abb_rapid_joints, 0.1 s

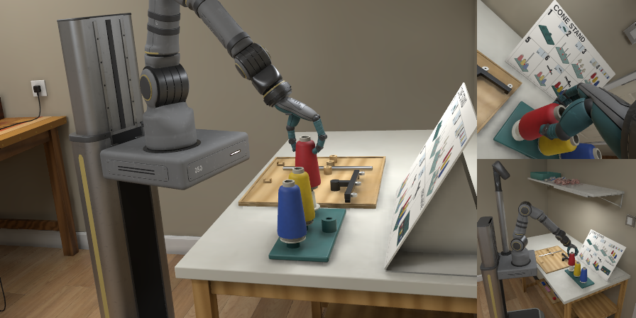R joints 21 6 14 130 42 11 -53, 461 -12 929, -1 1 -100, 99 12 -1, 37, tips 14 13 104, 17 62 105, 3 62 105. Torso joints 538. Base. Camera 1057 -1073 1246, -57 78 -26, 82 57 -9
MoveAbsJ [20.7,6.0,13.6,129.9,41.7,11.4,-53.2], vmax, fine, tool0;
g_MoveTo 36.7;
Set_thumb [14.0,13.0,104.5];
Set_index [16.7,62.4,105.2];
Set_middle [2.9,62.1,105.2];
Set_torso [538.2];
Set_base [0.0,0.0,0.0];

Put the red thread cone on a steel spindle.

MoveAbsJ [31.3,11.8,24.7,131.0,58.2,5.4,-72.1], vmax, fine, tool0;
g_MoveTo 21.6;
Set_thumb [14.8,36.3,99.4];
Set_index [16.5,47.6,101.5];
Set_middle [3.4,53.7,102.6];
